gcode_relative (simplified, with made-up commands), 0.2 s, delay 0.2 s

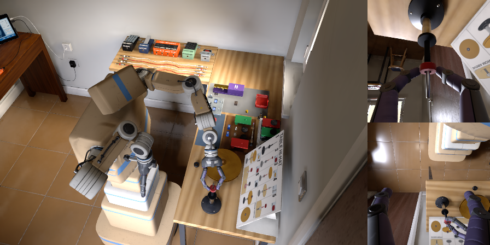R 247 -245 333, 0 0 -100, 0 100 0, 126, tips 0 -74 146, 0 74 147. L 498 -133 173, 23 -62 -75, 94 34 0, 25, tips 0 20 146, 0 -22 147. Base. Camera 572 -845 1467, -18 62 -76, 97 25 -2

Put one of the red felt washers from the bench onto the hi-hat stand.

T2 G91 G1 X-1.0 Y0.1 Z-21.2 A0.0 B0.0 C0.0 S9.9
